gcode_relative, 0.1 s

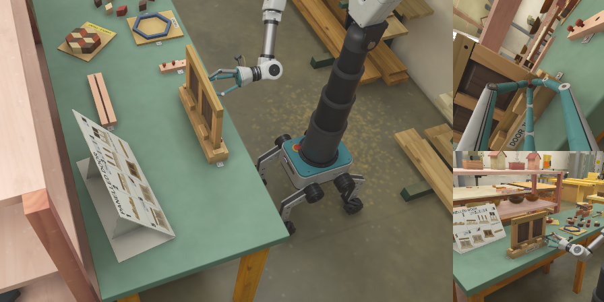R 549 -162 75, 100 -6 -2, -2 0 -100, 8, tips 0 -7 200, 11 8 202, -8 8 200. Base. Camera 1004 1026 1374, -26 -53 -80, -93 37 6

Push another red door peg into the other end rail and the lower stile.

G91 G1 X0.4 Y0.1 Z-0.1 A0.0 B0.0 C0.0 S0.0
